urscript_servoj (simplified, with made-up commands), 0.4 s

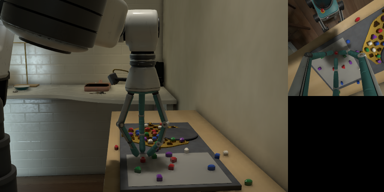R joints 76 36 -92 130 71 -90 57, 423 -44 43, 0 0 -100, 80 60 0, 22, tips 0 -18 199, 15 9 199, -15 9 199. Torso joints 336. Base. Camera 469 -741 301, -6 98 -17, 100 6 0
servoj([1.3263, 0.6271, -1.6110, 2.2715, 1.2465, -1.5692, 1.0021])
rq_move(223)
set_thumb([0.000, -0.018, 0.199])
set_index([0.015, 0.009, 0.199])
set_middle([-0.015, 0.009, 0.199])
set_torso([0.336])
set_base([0.000, 0.000, 0.0000])

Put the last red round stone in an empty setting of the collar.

servoj([1.2990, 0.6229, -1.6318, 2.2549, 1.2069, -1.5518, 0.9956])
rq_move(231)
set_thumb([0.000, -0.016, 0.200])
set_index([0.013, 0.008, 0.200])
set_middle([-0.013, 0.007, 0.200])
